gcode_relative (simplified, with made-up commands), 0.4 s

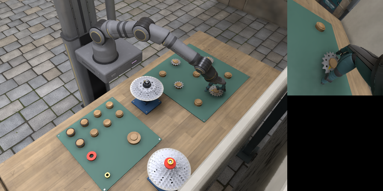R 637 267 19, 1 1 -100, 70 71 2, 60, tips 13 -11 103, 13 88 104, 5 37 63. Base. Camera 915 -550 892, -45 46 -77, 70 71 1

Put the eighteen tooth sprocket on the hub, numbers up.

G91 G1 X0.0 Y0.0 Z0.0 A0.0 B0.0 C0.0 S45.7
M100 (thumb) 0.1 10.3 0.5
M100 (index) 0.2 -13.3 1.2
